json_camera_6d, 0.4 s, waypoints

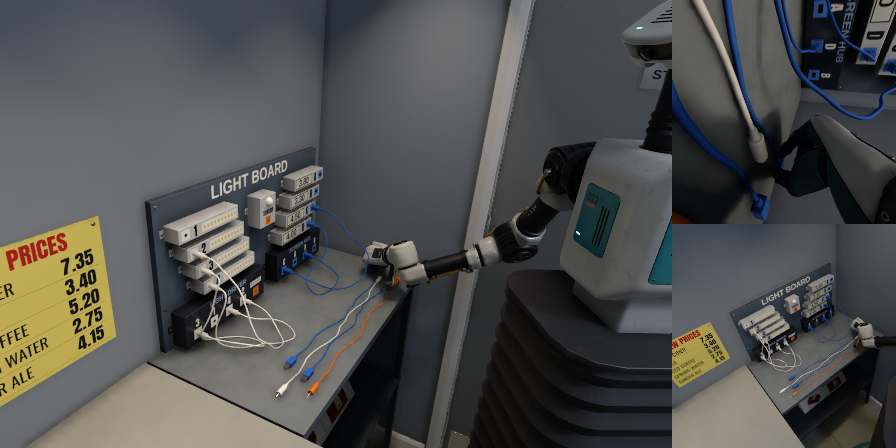R 143 141 1506, 23 33 92, -92 -24 31, 2, tips 14 34 124, 18 59 126, 7 44 68, -10 41 61, -21 40 55. Base. Camera 701, 6 -92 -38
{"arm": {"position": [0.143, 0.141, 1.506], "rotation": [-0.322, 0.914, -0.249, -0.920, -0.239, 0.312], "gripper": 0.002, "thumb": [0.014, 0.034, 0.124], "index": [0.018, 0.059, 0.126], "middle": [0.007, 0.044, 0.068], "ring": [-0.010, 0.041, 0.061], "little": [-0.021, 0.040, 0.055]}, "base": [0.000, 0.000, 0.000]}

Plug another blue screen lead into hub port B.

{"arm": {"position": [0.145, 0.128, 1.500], "rotation": [-0.320, 0.912, -0.257, -0.920, -0.233, 0.316], "gripper": 0.000, "thumb": [0.017, 0.051, 0.118], "index": [0.020, 0.039, 0.118], "middle": [0.007, 0.044, 0.064], "ring": [-0.010, 0.042, 0.056], "little": [-0.021, 0.040, 0.052]}, "base": [0.000, 0.000, 0.000]}
